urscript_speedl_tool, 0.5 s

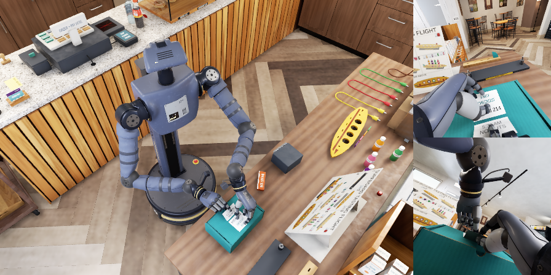R 76 1244 570, 75 44 -49, 26 -88 -40, 0, tips 15 40 124, 17 53 125, 7 45 63, -10 43 56, -22 42 51. L 132 1248 524, -22 87 -43, -78 11 62, 13, tips 16 -28 124, 15 -67 126, 7 -44 74, -10 -40 66, -21 -39 60. Base. Camera 1349, -1 78 62, 100 2 0

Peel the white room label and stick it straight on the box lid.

speedl(in_tool([0.002, 0.009, -0.006, 0.00, 0.00, 0.00]), a=5) # right
rq_move(237) # right
set_thumb([-0.001, -0.020, 0.001]) # right
set_index([-0.002, 0.015, 0.000]) # right
set_middle([0.000, -0.002, 0.013]) # right
set_ring([0.000, -0.004, 0.012]) # right
set_little([0.000, -0.003, 0.009]) # right
speedl(in_tool([0.000, 0.000, 0.000, 0.00, 0.00, 0.00]), a=5) # left
rq_move(208) # left
set_thumb([-0.003, 0.004, -0.001]) # left
set_index([0.000, 0.000, 0.000]) # left
set_middle([0.000, 0.000, 0.000]) # left
set_ring([0.000, 0.000, 0.000]) # left
set_little([0.000, 0.000, 0.000]) # left
set_base([0.000, 0.000, 0.000])
